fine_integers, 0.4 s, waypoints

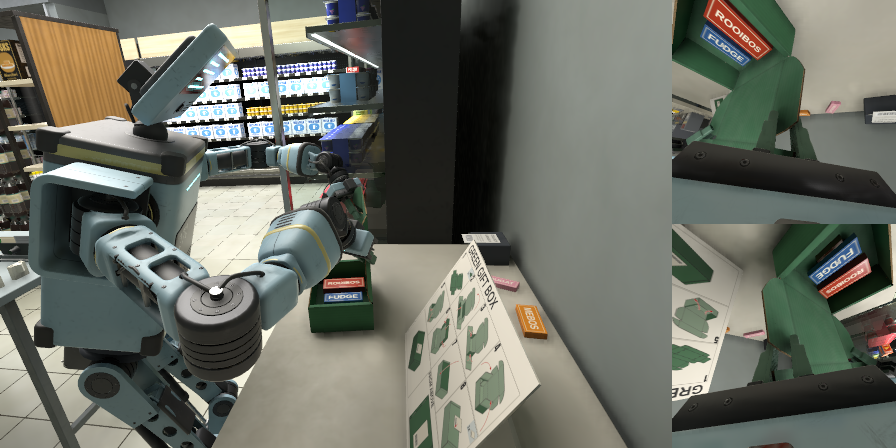R 520 -148 222, 52 47 -71, -68 74 0, 18. L 579 154 218, 32 -63 -71, 89 45 0, 18. Base. Camera 338 -904 604, 14 93 -35, 98 -18 -7
52047,-14795,22234,-8713,22259,3537,1792,57943,15406,21823,12732,20688,-5207,1822,0,0,0

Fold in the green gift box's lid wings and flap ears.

51131,-13514,22108,-6512,22841,2637,1674,56681,14536,21814,10572,21675,-4283,1695,0,0,0
